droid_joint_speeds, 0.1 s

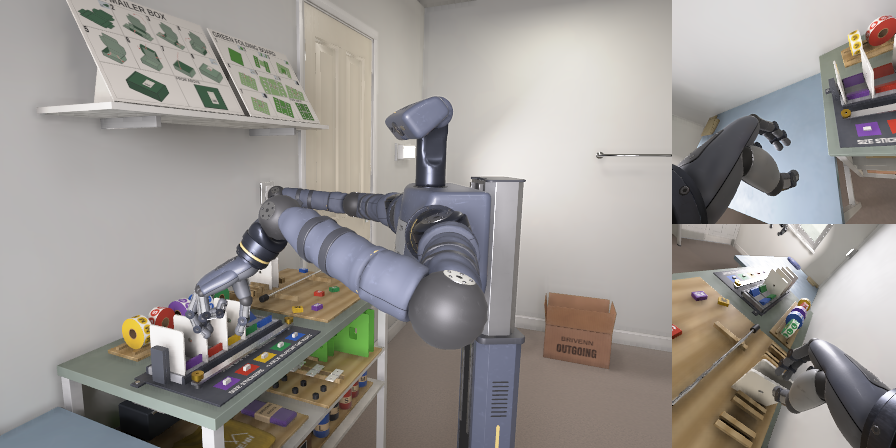R joints 80 72 -73 57 125 -90 -83, 516 -517 145, 4 8 -100, 36 93 9, 15, tips 15 32 124, 24 62 125, 7 62 125, -10 41 66, -22 39 59. L joints 69 78 -53 125 70 -79 45, 478 330 193, 0 0 -100, -100 0 0, 38, tips 15 -20 124, 24 -73 125, 6 -73 125, -10 -40 66, -22 -39 59. Torso joints 679. Base. Camera 300 1069 492, -2 -99 -16, -100 2 0

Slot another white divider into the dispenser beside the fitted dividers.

[-0.19, 0.01, 0.04, -0.09, 0.23, 0.09, -0.16, 0.84, 0.000, 0.000, 0.000, 0.000, 0.000, 0.000, 0.000, 0.000, 0.000, 0.000, 0.000, 0.000, 0.000, 0.000, 0.000, -0.01, 0.01, 0.00, -0.01, 0.01, 0.02, -0.01, 0.60, 0.000, 0.000, 0.000, 0.000, 0.000, 0.000, 0.000, 0.000, 0.000, 0.000, 0.000, 0.000, 0.000, 0.000, 0.000, 0.000, 0.000, 0.000, 0.00]
